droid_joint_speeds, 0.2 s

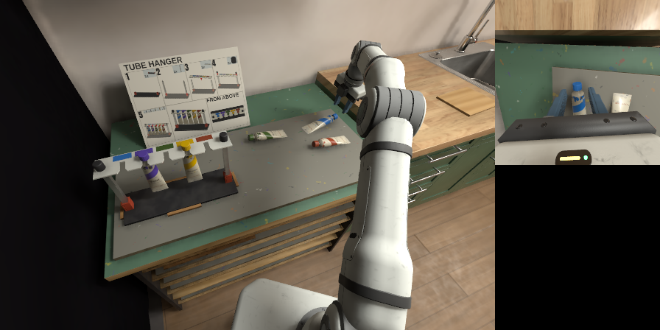R joints 1 56 45 2 66 -133, 830 0 97, 21 3 -98, -73 -66 -18, 41. Torso joints 455. Base. Head 14 49. Camera -1 169 623, 64 16 -75, 24 -97 0

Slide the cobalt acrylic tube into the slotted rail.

[-0.01, 0.03, 0.00, 0.00, -0.03, 0.03, 0.63, 0.000, 0.000, 0.000, 0.00, 0.00, 0.00]
